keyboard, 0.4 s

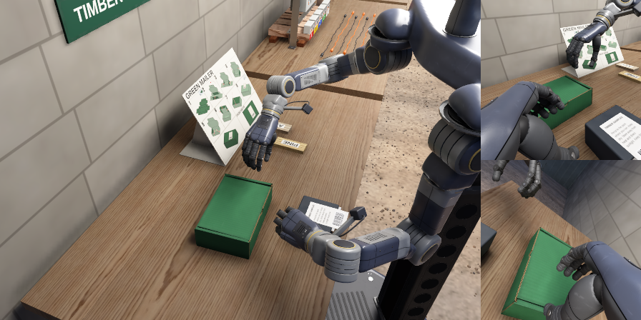R 60 755 923, -9 98 -18, -46 -21 -87, 52, tips 15 13 124, 21 80 126, 4 80 126, -13 80 122, -27 79 110. L 149 758 670, 16 79 60, 76 29 -58, 59, tips 15 -10 124, 21 -84 125, 4 -85 125, -13 -84 121, -27 -88 109. Base. Camera 1767, -1 63 78, 100 1 0

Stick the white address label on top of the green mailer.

R> a61 f10 w21 i3 e4 l2 x27 thumb 0 11 0 index 0 -11 0 middle 0 -10 0 ring 0 -9 0 little 0 -11 0 L> d90 f4 w34 k2 q1 j19 x5 thumb 0 2 0 index 0 1 0 middle -1 -2 0 little 0 2 0
